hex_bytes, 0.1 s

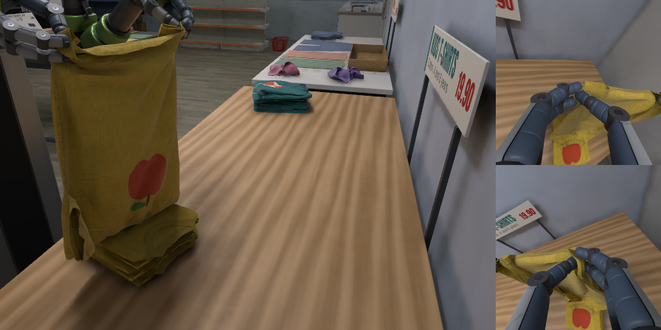R -240 74 491, 83 52 -18, -38 29 -88, 0, tips 0 -4 145, 12 4 146, -12 6 149. L -120 73 680, 51 52 -68, -64 -30 -71, 0, tips 0 3 144, 12 -4 147, -12 -8 143. Base. Camera 504, 0 45 89, 100 0 0

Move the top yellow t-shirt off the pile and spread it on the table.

800800800800800800FFF800800800800800800800800800800800800800800800FFF800800800800800800800800800800800800
